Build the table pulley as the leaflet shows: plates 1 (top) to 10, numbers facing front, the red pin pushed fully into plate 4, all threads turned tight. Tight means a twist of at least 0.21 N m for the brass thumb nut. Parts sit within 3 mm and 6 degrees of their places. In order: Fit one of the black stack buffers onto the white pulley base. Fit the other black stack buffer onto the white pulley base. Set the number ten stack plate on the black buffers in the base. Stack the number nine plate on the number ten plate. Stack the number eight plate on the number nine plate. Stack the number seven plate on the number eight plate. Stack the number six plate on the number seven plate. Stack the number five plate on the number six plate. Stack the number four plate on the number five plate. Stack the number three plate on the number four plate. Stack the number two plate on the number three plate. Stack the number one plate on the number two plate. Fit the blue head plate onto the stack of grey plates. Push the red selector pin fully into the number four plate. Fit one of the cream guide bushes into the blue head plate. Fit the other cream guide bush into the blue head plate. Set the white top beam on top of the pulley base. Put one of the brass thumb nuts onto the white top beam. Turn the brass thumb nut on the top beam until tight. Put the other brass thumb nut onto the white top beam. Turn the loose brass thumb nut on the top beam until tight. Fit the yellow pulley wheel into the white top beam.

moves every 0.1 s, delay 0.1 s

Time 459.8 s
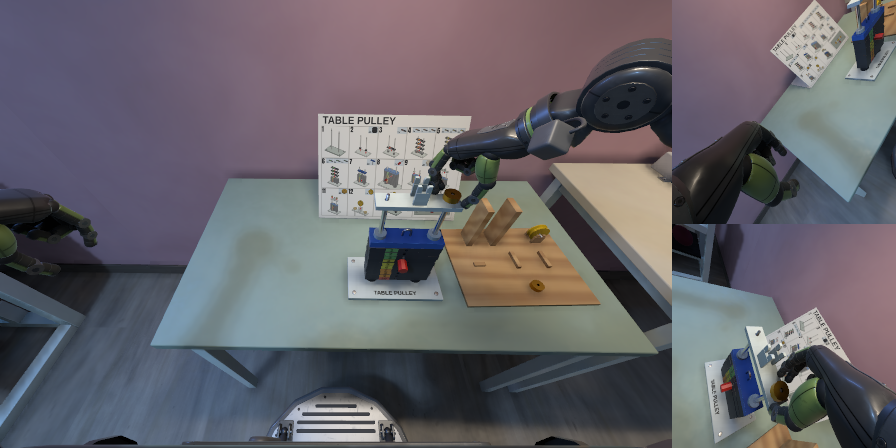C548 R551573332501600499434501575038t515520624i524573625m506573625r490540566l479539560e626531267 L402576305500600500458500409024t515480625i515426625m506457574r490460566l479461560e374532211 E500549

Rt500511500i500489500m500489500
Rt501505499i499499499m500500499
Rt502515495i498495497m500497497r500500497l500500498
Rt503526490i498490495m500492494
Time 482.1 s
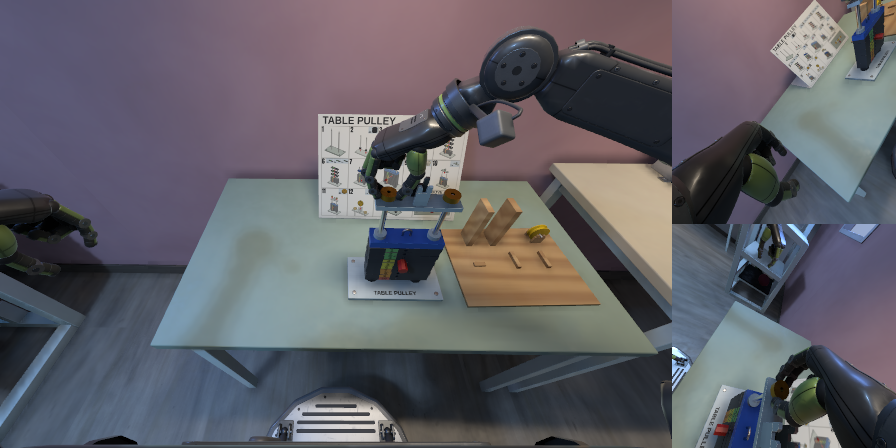C548 R524572333501600500404501528020t515529624i523565625m506563624r490541563l479539557e612537291 L402576305500600500458500409024t515480625i515426625m506457574r490460566l479461560e374532211 E500549

R500499500500513500500t502526491i498486496m500489496
R500499500500525500500t503525491r500500497
R500499499501536500500t503523492i498488496m500490496r500500497l500500498
R500499500501544500500t504521493i498489497m500492497l500500498
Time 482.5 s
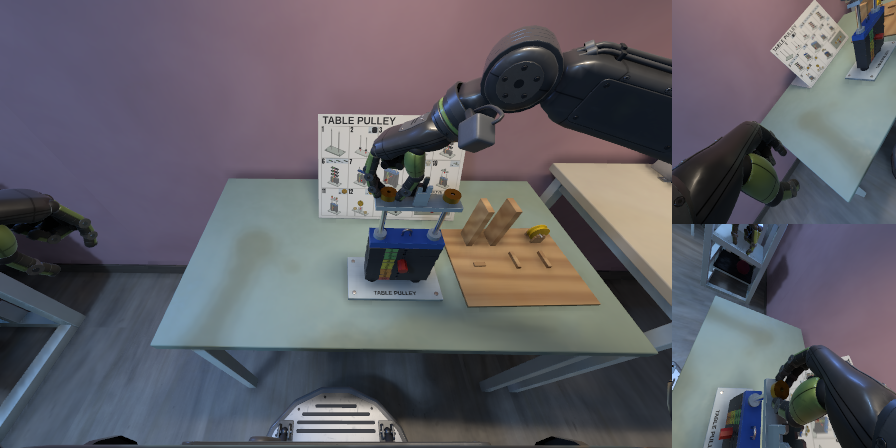C548 R524572332501600500419501558019t514529624i524564625m506563624r490540560l479539554e613533289 L402576305500600500458500409024t515480625i515426625m506457574r490460566l479461560e374532211 E500549

R500499500500547501500t504519494i499490497m500493497r500501497l500501498
R500499500500548501500t504517495i498492498m500494498e479474508
R499500500500551500500t504516496l500501499
R499500500500553500500t504515496m500494498r499501499l500501499e460470518
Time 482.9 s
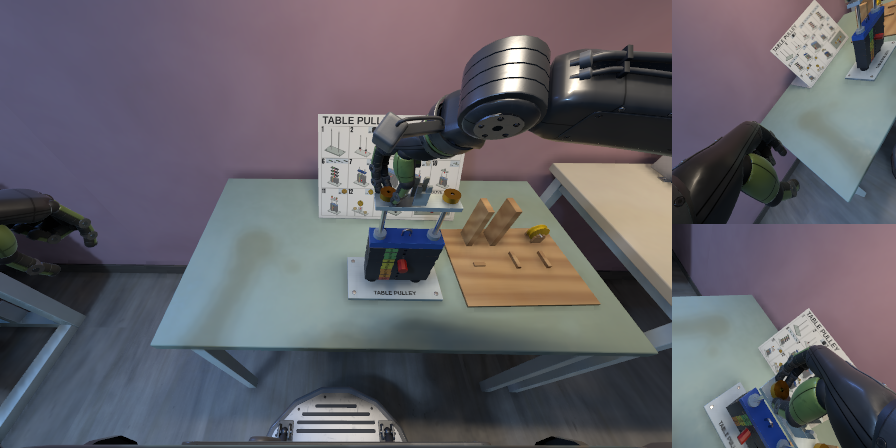C548 R524572333500600499468501595020t514529624i524564625m506563625r490541557l479540552e609526290 L402576305500600500458500409024t515480625i515426625m506457574r490460566l479461560e374532211 E500549

R499500500500554500500t504515496i499492498
R500500500500554499500t504513496i499494498m500495498r500501499e450476518
R500500500500546499500t502506498i500497499m500498499
R499500500500535499500t500499500i500501500m500501500r501499500e466486508
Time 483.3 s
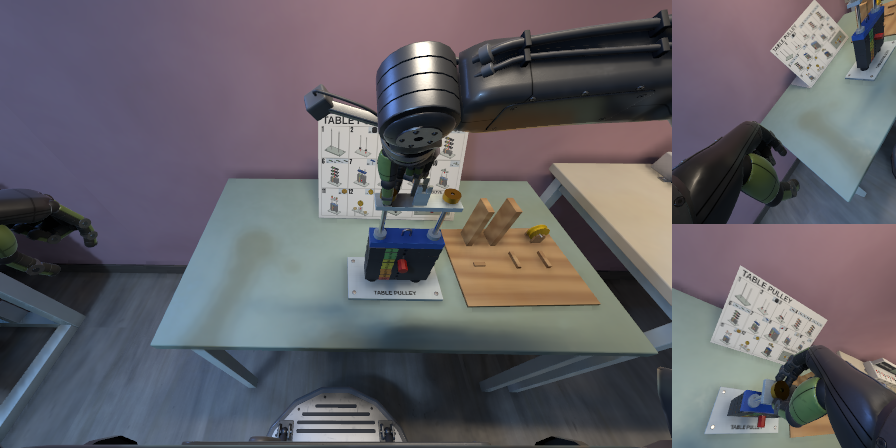C548 R524572333501600500550499586021t513528624i524564625m506563625r490542556l478541551e587513299 L402576305500600500458500409024t515480625i515426625m506457574r490460566l479461560e374532211 E500549

R500500500499513500500t500497500i500503500m500502500e484485498
R500500500499490500500t501496500i500505500m500504500
R501500499499469500500t501496500m500504500
R501500499499455500500
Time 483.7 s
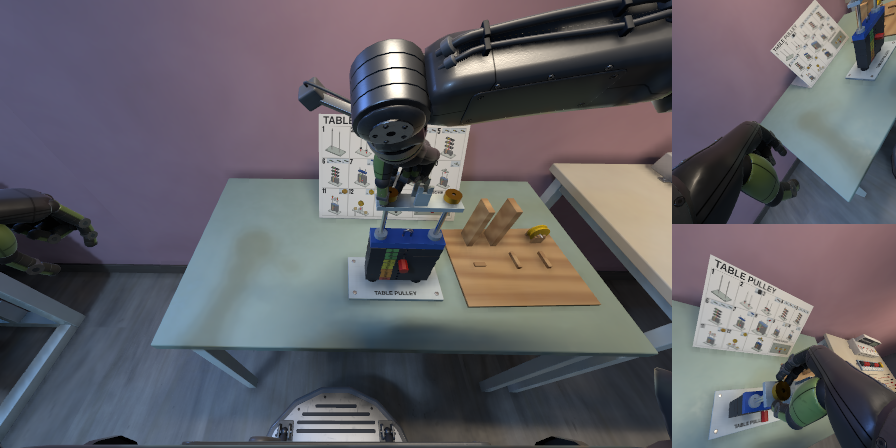C548 R524572333501600500543500590029t513524624i524569625m506568625r491541557l479541551e589511297 L402576305501600500458500409024t515480625i515426625m506457574r490460566l479461560e375532211 E500549

R502500500500448500500r499500501l500499501
R502500500500446500500t501500500m500501500r499499504l501498503
R501499499500449500500l500498505
R501499500500451501500r500500506
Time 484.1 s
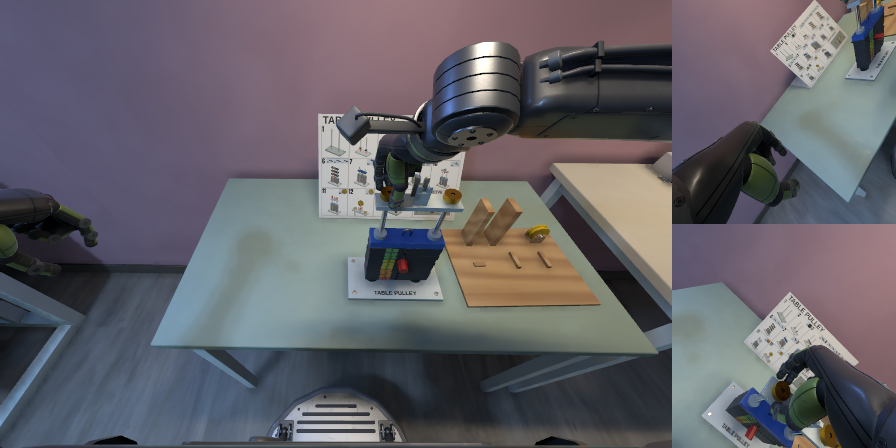C548 R524572332502600499468501595032t514523624i524570625m506569625r490540560l479539554e607523291 L402576305500600500458500409024t515480625i515426625m506457574r490460566l479461560e374532211 E500549

R501499501500453501500t501500500m500501500r500500505e523523489
R502499500500454501500i500501500r500500504l501500502
R501499500500457500500t501504500i500496500m500496500r500500503l501500503e505527505
R501500501500463500500
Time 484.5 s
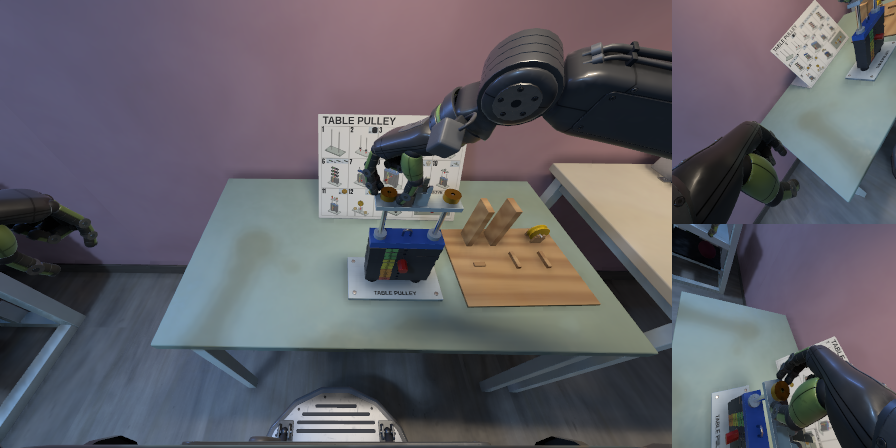C548 R524572332501600500416501554031t515524624i524569625m506570625r490540565l479539558e613533289 L402576305500600500458500409024t515480625i515426625m506457574r490460566l479461560e374532211 E500549

R501500500500472500500
R501499500500494501500t500503500i500496500m500496500
R501500500500517500500t500506499i499497499m500498499r500500499
R501500499500533500500t501516496i499493498m500494498r500500497l500501498
